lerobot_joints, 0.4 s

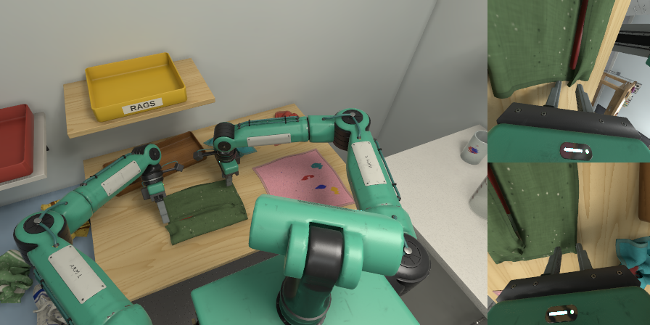R joints 93 25 -100 91 91 -81 -24, 618 -74 32, 2 0 -100, 100 -1 2, 30. L joints 89 29 -102 79 123 -105 -40, 545 167 29, -67 1 -74, -74 0 67, 30. Torso joints 620. Base. Camera -68 157 921, 61 -27 -74, -39 -92 1
{"right_j1.pos": 93.3, "right_j2.pos": 24.9, "right_j3.pos": -100.2, "right_j4.pos": 91.3, "right_j5.pos": 91.5, "right_j6.pos": -80.6, "right_j7.pos": -23.6, "right_grip.pos": 27, "left_j1.pos": 88.8, "left_j2.pos": 29.0, "left_j3.pos": -102.2, "left_j4.pos": 78.5, "left_j5.pos": 122.8, "left_j6.pos": -105.1, "left_j7.pos": -40.0, "left_grip.pos": 27, "t1.pos": 620.3, "forward.pos": 0.0, "left.pos": 0.0, "turn_left.pos": 0.0}

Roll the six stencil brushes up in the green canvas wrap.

{"right_j1.pos": 93.3, "right_j2.pos": 24.9, "right_j3.pos": -100.2, "right_j4.pos": 91.3, "right_j5.pos": 91.5, "right_j6.pos": -80.6, "right_j7.pos": -23.6, "right_grip.pos": 27, "left_j1.pos": 88.7, "left_j2.pos": 30.5, "left_j3.pos": -101.8, "left_j4.pos": 82.3, "left_j5.pos": 122.9, "left_j6.pos": -104.0, "left_j7.pos": -37.9, "left_grip.pos": 27, "t1.pos": 620.3, "forward.pos": 0.0, "left.pos": 0.0, "turn_left.pos": 0.0}
